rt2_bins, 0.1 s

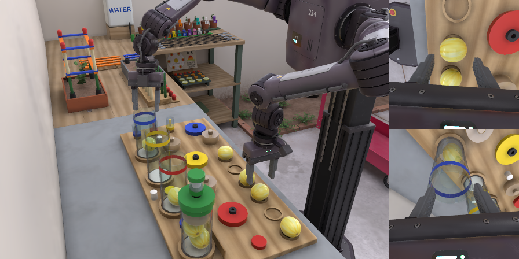R 638 -111 214, 10 23 -97, -91 41 0, 64. L 356 219 99, 0 0 -100, 99 10 0, 64. Base. Camera 766 952 727, -24 -84 -49, -96 27 -1

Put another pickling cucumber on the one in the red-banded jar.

0 128 128 128 128 128 128 107 128 128 128 128 128 128 106 128 128 128
